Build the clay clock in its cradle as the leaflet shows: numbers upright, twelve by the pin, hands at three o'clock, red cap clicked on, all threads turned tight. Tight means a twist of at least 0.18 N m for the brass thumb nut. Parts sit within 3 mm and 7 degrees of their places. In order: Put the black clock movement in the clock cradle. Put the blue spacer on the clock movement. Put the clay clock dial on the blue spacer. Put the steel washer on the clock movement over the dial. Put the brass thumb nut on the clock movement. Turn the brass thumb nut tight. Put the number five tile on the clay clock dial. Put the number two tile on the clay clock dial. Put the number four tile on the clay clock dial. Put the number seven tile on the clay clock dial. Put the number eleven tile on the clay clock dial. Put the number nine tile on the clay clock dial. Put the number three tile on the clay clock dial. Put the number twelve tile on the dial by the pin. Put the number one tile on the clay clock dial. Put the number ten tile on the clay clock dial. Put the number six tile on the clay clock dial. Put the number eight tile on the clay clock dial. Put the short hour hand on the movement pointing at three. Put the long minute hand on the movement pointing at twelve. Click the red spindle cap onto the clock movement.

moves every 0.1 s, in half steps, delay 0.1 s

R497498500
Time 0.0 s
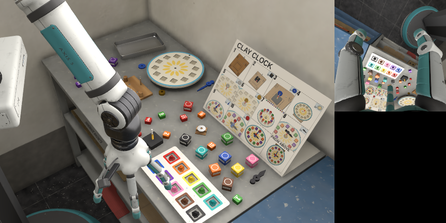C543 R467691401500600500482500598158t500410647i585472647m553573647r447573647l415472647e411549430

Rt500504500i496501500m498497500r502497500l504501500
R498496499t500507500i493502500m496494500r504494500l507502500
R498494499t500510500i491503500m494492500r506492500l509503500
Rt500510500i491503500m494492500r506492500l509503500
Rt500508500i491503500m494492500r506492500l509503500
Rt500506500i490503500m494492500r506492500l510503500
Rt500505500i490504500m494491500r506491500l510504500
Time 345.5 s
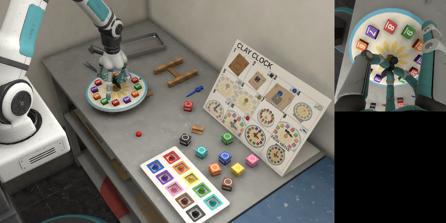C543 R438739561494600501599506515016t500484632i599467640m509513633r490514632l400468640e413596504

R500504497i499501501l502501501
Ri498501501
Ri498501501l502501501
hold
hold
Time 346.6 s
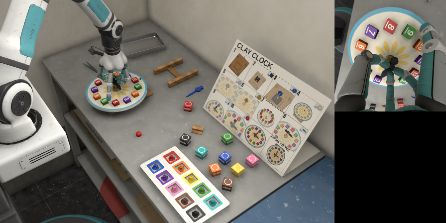C543 R438740561494600501599506515017t500484632i596469641m509513633r490514633l404469642e413597504

R498490499
R500488497
R500488497t500502499i501500500m499498499l499500500
R500490497i503499499l497499499
Ri504499498l497499498
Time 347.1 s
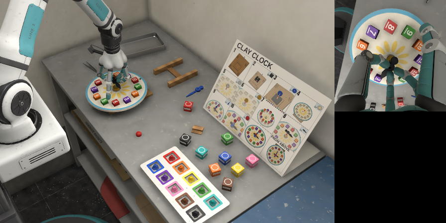C543 R438738561494600501599506515016t500484632i596469641m509513633r490514633l404469641e413596504

Rm499499499l497499498
hold
hold
hold
hold
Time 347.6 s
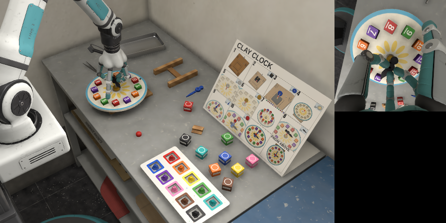C543 R438738561494600501599506515016t500484633i600468639m509513633r490514633l400467639e413595503

R503502500500498500500
R506504499497496500500
R504504498
R500504497t500502498i501499499r501498499
hold
R498502496
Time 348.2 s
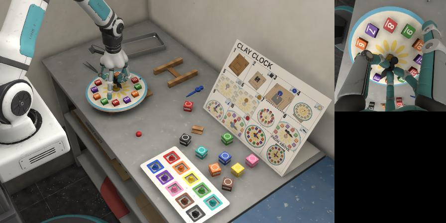C543 R439739561494600499598506517016t500484632i600468639m509513633r490514633l400467639e413597504

R500504497
R500504497
hold
Ri499501501r502497498
Ri498501501l501500501
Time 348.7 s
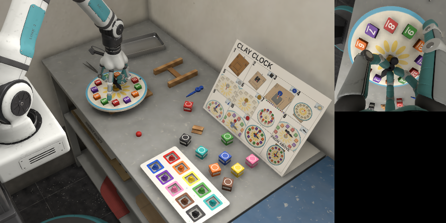C543 R439740561494600499598506517017t500484632i601467638m509513633r490513633l400467639e414597505

hold
Ri500500501
Ri501500500r501498498l500500499
Rl499500499
Ri501500499
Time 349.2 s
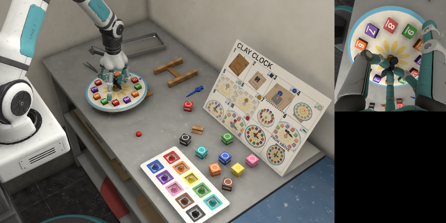C543 R439740561494600499598506517016t500484632i600467639m509513633r490513633l401468640e414597505

hold
R501494498
R501490498
R500486497
R498488496t500501500i499500500m499498499
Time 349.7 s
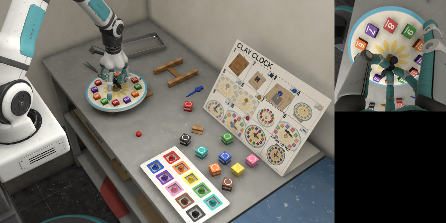C543 R439739561494600499598506517015t500484632i601467638m509513632r491512632l399467639e414597505

Rr501500500
Rt500498502i505498496m500500501r499501502l495498496
R500498497t500502501i513496490m499498501r501499502l488496490
Rt500504501m498497501r502497501
Rt500503500i506498495m499498500r502498500l493498495
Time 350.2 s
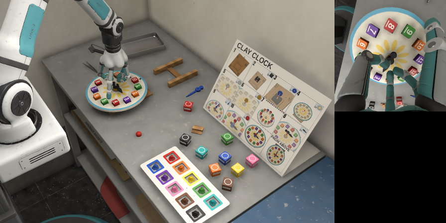C543 R439738561494600499598506517013t500485633i606466635m508511633r491512633l395466635e413596504

Rt500494500i502499498m504505500r497504500l497499498
R500496497t500490500m506509500r495508500
Rt500488500m507510500r493510500
Rt500489500m507510500r493510500
Rt500491500m506508500r494508500
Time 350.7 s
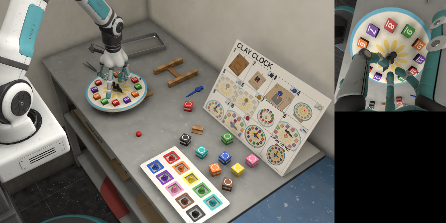C543 R439738561494600499598506517026t500478633i612463629m512517633r488517633l387463629e413596504

hold
Rm502503500
hold
hold
R498482499
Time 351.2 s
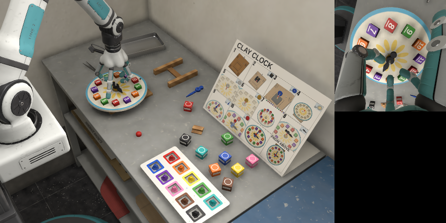C543 R439738561494600499598506517045t500469633i612463629m518525633r482525633l387463629e413596504

R498468499
R500462497
R501468496
R500480497
hold
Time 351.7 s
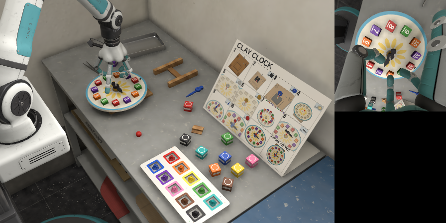C543 R439730561494600499598506517045t500469633i612463629m518525633r482525633l387463629e411592500

hold
hold
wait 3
R523498500500508500500t500502500m498497500r502497500
R550498501498518499500t500503500m497496500r503496500
R579498504498528499500
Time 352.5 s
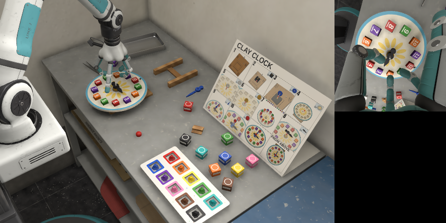C543 R440730561494600499599506515044t500470633i612463629m518524633r482524633l387463629e412593500

R599498507500536497500m499500500r500499500
R616498508500542497500t500504499i498501503m499498499r501498499l502501501
R623498509498546496500t500502500i501500500m500499500r500499500l500500499
R626498508498548496500r501500500l499500499
R628498510498548496500r500501500
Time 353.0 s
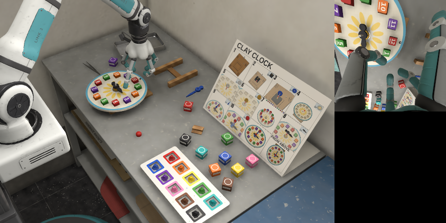C543 R468730564495600499598504481035t500474632i612463630m515521632r485520632l389464630e424601502

R628498510501546496500
R628498510501546496500
R628498510501546496500
R623502509501546496500
R607520506501540496500
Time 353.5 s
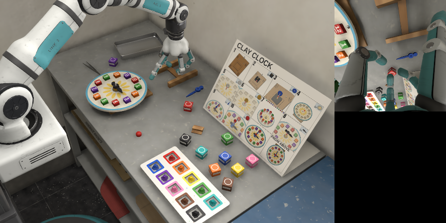C543 R502730567498600500580502440036t500474633i612464630m516521632r485521632l387463629e440618504

R587540506500532497500
R557556505500520497500
R532562502501512496500
R513554500
R503542500
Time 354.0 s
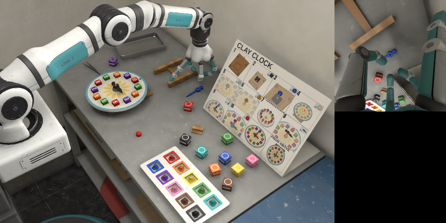C543 R523742569499600499562500422036t500474633i612464630m516521632r485521632l387463629e451644506

R498522499
hold
hold
hold
hold
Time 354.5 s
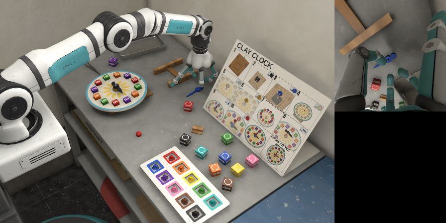C543 R523748569500600500562500421036t500474633i612464630m516521632r485521632l387463629e451649506

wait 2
R495512493t500503500m498498500r502498500
R490528490502498501500t500501499i501500499m499499499r501499499l501500501
R490540490t500503498i498501502m498498498r501497498l505502505
R496540492t500502500i501499499m499499500r501498500l500499500
R498534496t500501500i502499498r500499500l500500499
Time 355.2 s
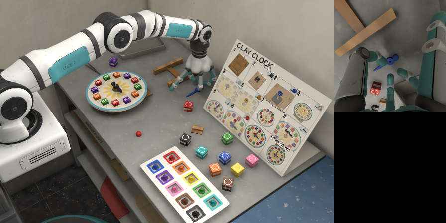C543 R522753568500600500563501422032t500476632i611464631m514519632r486520632l388464630e451650506

R498524496t500501500i499500501m499499500r501499500l501500501
R497512498t500499501i501500499m500501501r500501501l498500498
Rt500501500m499499500r501499500l500501500
Rt500500501m500500501r500500501l499500499
R500496497t500501500m499499500r500499500l498499498
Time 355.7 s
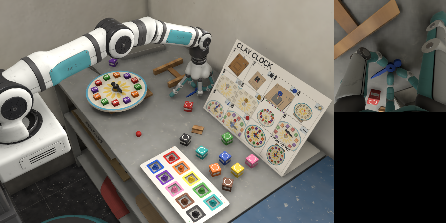C543 R522760568500600500563501422030t500477632i611464631m513519632r486519632l389464631e452654506

Rt500503499i499500501m499498499r501498499l500499500
Rt500503500i502499498m498497500r502498500l497499497
Rt500504500m497496500r503497500
Rt500504501r502497501
Rt500504500m497496500r502496500
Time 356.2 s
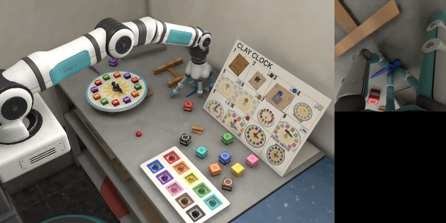C543 R522759568500600501563501422022t500482632i611464631m511515633r489516632l390464632e452654506

Rt500504500m497496500r503496500
Rt500499500m501500500r503496500
Rt500501499m499499499r501499499
Rt500504497i498501502m498498497r501498497l501500500
Ri496502504l503501503
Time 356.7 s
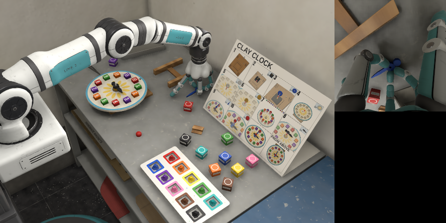C543 R522759568500600501563501422017t500483633i612464630m510513633r491513633l390464632e452654506

Ri494502505m498497498r501498498l504501503
Ri495502505l503501502
Ri496501503m499496498l503501502
Ri497501502l505502504
R500496497l506502504
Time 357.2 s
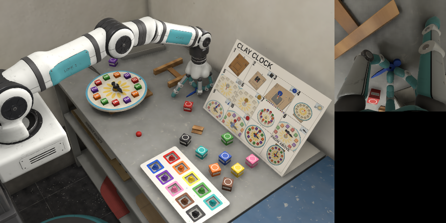C543 R522759568500600501563501422017t500484632i604466637m510514633r490514632l396466637e452654506

R500476497
R500450497
R495418496500496500500r501498499l503501502
R488400496500488500500
R464400494500464500500
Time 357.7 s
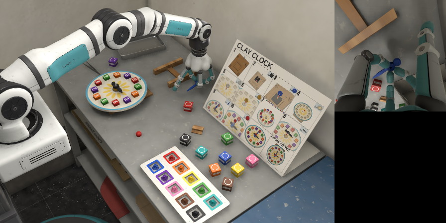C543 R522747568500600501564501423017t500484633i599468641m511514633r490513632l403469641e451646506

R437420493499436502500
R418452491500416500500
R413482490500410500500
R411496490499408502500
R411498490499406502500
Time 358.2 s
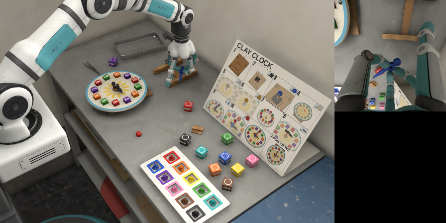C543 R503733566500600501598500479017t500484633i599468641m511514633r490513632l404469642e442620504

R411498490500406500500
R411498490500406500500
R411498490500408500500
R411498490500408500500
R411496490499406502500
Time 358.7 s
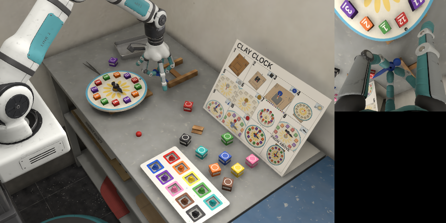C543 R479733564501600500579499561017t500484633i599468641m511514633r490513632l404469642e430606503

R413496490499406502500
R413498490500408500500
R412498491502408501500
R415498491500412503500
R423498490499420502500
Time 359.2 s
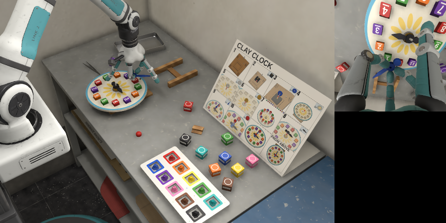C543 R455733562500600500504500600017t500484633i599468641m511514633r490513632l404469642e419597502

R433498490500430500500
R444498494500440500500
R457498494500454500500
R468498495500466500500m497496497
R482498496502482501500
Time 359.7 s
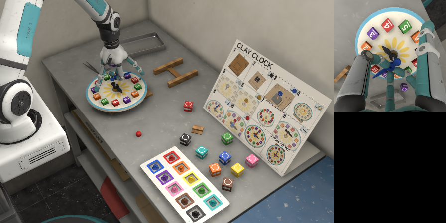C543 R440733561500600500451500587017t500484633i599468641m511514633r490513632l404469642e411593501

hold
hold
hold
hold
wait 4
R498512499498504499500
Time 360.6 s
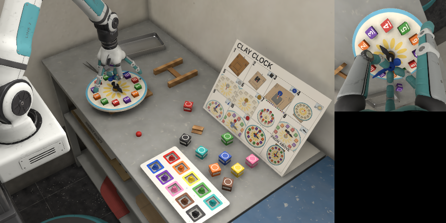C543 R439733561500600500446499584017t500484633i599468641m510514633r490513632l404469642e410592501

R498524499498510499500
R498524499500510500500
R501516498
R500510497
R500504497
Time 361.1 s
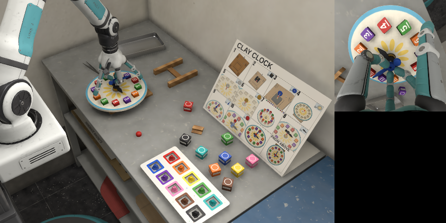C543 R439739561500600500451500587017t500484633i599468641m510514633r490513632l404469642e411595504

R500502497m497496496r501499500
R500502497
R500502497
R500502497
R500502497
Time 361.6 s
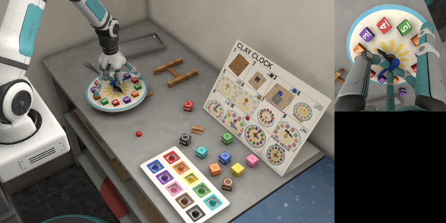C543 R439740561500600500451500587017t500484632i599468641m510513632r490514633l404469642e412596504

Rm498497499r501498498
Rt500502499m498498499
Ri505498496l498499499
Ri506498495l497499498
Rl497499498
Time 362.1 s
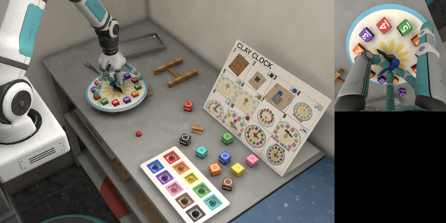C543 R439740561500600500451500587017t500484633i599468640m510513632r490514633l403468641e412596505

hold
hold
R500500497500514500500m498499499
R500500497500526500500
R500502497500528500500r502497498
R501502498500524500500t500503498m499498499l501500500
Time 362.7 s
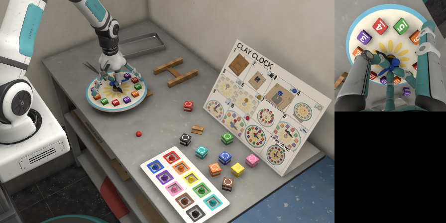C543 R439740561500600500462500592017t500484633i600468640m509513632r490514633l401468640e412596505

R501502498500514500500i504499497
R500504497m498498499l502501501
R500504497i503499498l502501501
R500502497
hold
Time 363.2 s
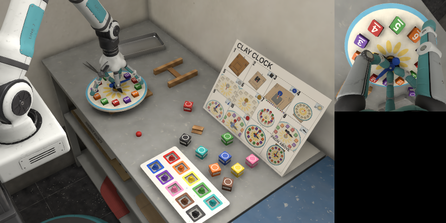C543 R439742561500600500470500595017t500484633i601467639m510513633r490514633l403469641e412597506

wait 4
R500500497l501500501
hold
R500502497500498500500
hold
hold
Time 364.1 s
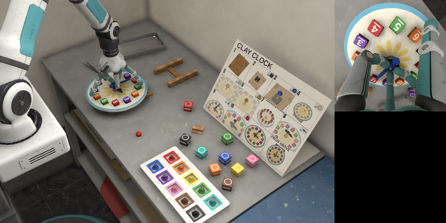C543 R439742561500600500469500595017t500484633i603467638m510513633r490514633l404469642e412598506

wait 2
Rt500501499m499499499r501499499
Rt500500499m500499500r500499500
Rt500499500m500501500r500501500
Rm501501500r499501500
Rt500498500m501502500r499502500
Rt500496500i504499497m502503500r497503500l493498495
Rt500495500i505498496m502504500r498503500l488496492
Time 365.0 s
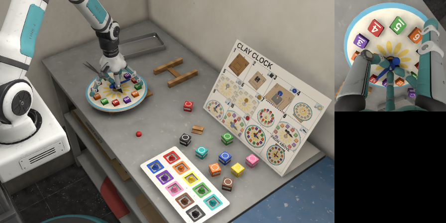C543 R439742560500600500469500595019t500483633i603467638m511514633r489515633l404469642e412598506

Ri505498496m502503500l488496491
Ri504498496l490497492
Ri504499496
R500494497t500499500m501501500r499501500l496499496
R506480487t500497500m502502500r498503500l498499498
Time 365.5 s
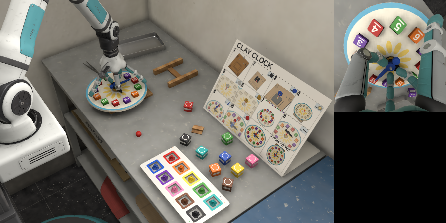C543 R439742561500600500469500595027t500478632i607465634m513518633r487517633l390464631e412598506

R511466470
R523468439
R537478412500498500500
R546488391
R549494383
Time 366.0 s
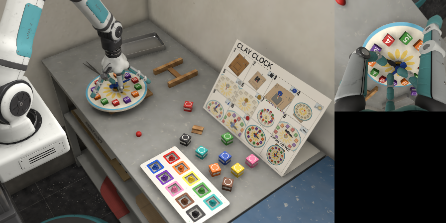C543 R444737549500600500468500595033t500475633i607465635m515520633r486520633l388463629e414591497

R550498379
R549500381500498500500
R544506390
R542516403
R531532425
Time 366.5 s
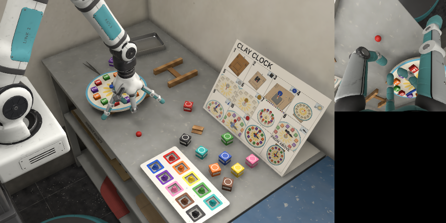C543 R457737518499600501467499594033t500475633i607465635m515520633r485520633l388463629e420586483

R520546449
R510546472
R504538485
R501522496
hold
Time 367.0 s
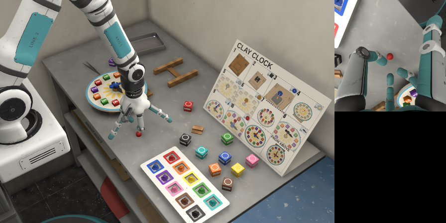C543 R462747506499600500467500594033t500475633i607465635m515520633r485520633l388463629e430591482

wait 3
R500498497
hold
hold
R500514497t500501500i506498495m499500500r500499500
R500528497t500503499i505498496m498498499r502498499l502501502
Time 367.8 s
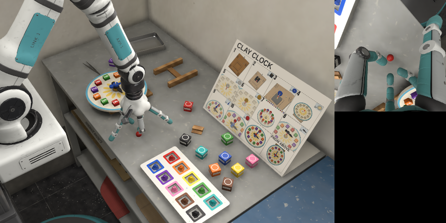C543 R462748506500600500467500594033t500475633i607465635m515520633r485520633l388463629e431592483

R500538497t500502500i505498495m499499500r501499500l499500500
R500538497m499499499r501499499
R498534499t500502499i499500501m498498499r502497499l503501503
R498526499t500500499i501500499m500499500r500499500l501500500
Rt500502499i498501502m499498499r501498499l501500500
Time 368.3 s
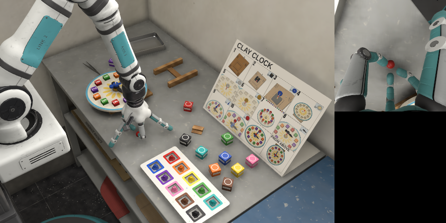C543 R462757506500600500467500595029t500478632i612464630m513518632r487518632l388464630e436598487

R498502496t500500501i501500499m500500501r500500501l497499497
Ri504499496
Rt500501501i504499497m499498501r501498501
Rt500504500m497496500r503496500l497499497
Rt500505500m497496500r503496500
